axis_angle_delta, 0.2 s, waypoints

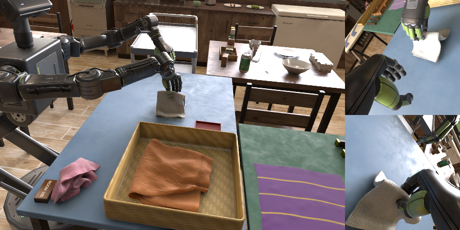R 609 115 87, 20 1 -98, -3 100 1, 7, tips 15 40 122, 21 62 125, 4 62 124, -12 59 122, -28 60 109. L 538 299 150, -1 1 -100, -84 54 1, 41, tips 15 -19 124, 21 -75 125, 4 -75 125, -12 -76 122, -28 -77 109. Base. Camera 733 -1009 667, -8 85 -52, 99 13 5

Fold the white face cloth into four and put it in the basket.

right position: -0.1 0.0 2.6; rotation: -0.58 0.45 -0.68 1.5; gripper: 0.0; thumb: 0.2 1.0 -0.4; index: 0.0 -0.8 -0.2; middle: 0.0 -0.2 -0.1; ring: 0.0 0.0 0.0; little: 0.0 0.0 0.0
left position: 0.0 0.0 0.0; gripper: 4.1; thumb: 0.0 0.0 0.0; index: 0.0 0.0 0.0; middle: 0.0 0.0 0.0; ring: 0.0 0.1 0.0; little: 0.0 0.0 0.0
base: 0.0 0.0 0.0
